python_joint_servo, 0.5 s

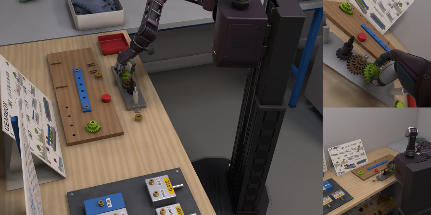R joints 89 47 -117 122 -146 55 -99, 465 -107 63, 0 0 -100, 96 29 0, 32, tips 13 17 104, 20 61 105, 5 63 105, -9 34 53, -18 33 48. Torso joints 703. Base. Camera 362 1374 1131, -3 -76 -65, -100 1 3
arm.servo_j([1.556, 0.828, -2.034, 2.125, -2.542, 0.955, -1.735])
arm.gripper.move(0.032)
arm.move_thumb(0.013, 0.017, 0.104)
arm.move_index(0.020, 0.061, 0.105)
arm.move_middle(0.005, 0.063, 0.105)
arm.move_ring(-0.009, 0.034, 0.053)
arm.move_little(-0.018, 0.033, 0.048)
torso.move(0.703)
base.move(0.000, 0.000, 0.000)

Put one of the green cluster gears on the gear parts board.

arm.servo_j([1.608, 0.840, -2.022, 2.151, -2.477, 0.971, -1.763])
arm.gripper.move(0.016)
arm.move_thumb(0.013, 0.032, 0.101)
arm.move_index(0.019, 0.053, 0.104)
arm.move_middle(0.005, 0.055, 0.103)
arm.move_ring(-0.008, 0.034, 0.049)
arm.move_little(-0.018, 0.033, 0.045)
